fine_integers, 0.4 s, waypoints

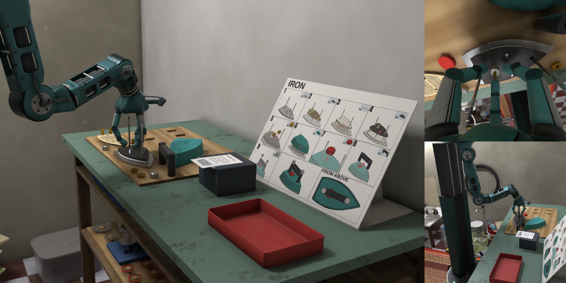R 380 218 61, 0 0 -100, -56 -83 0, 32, tips 0 -24 152, 21 12 152, -21 12 152. Base. Camera 238 -1181 440, 26 93 -26, 96 -27 1
37994,21812,6074,-30024,9233,-11,3164,0,-2439,15234,2062,1191,15210,-2091,1207,15229,0,0,0

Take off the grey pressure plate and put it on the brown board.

37871,21778,4864,-30056,9113,-17,3206,0,-2442,15217,2075,1190,15234,-2131,1207,15240,-1,-1,-2
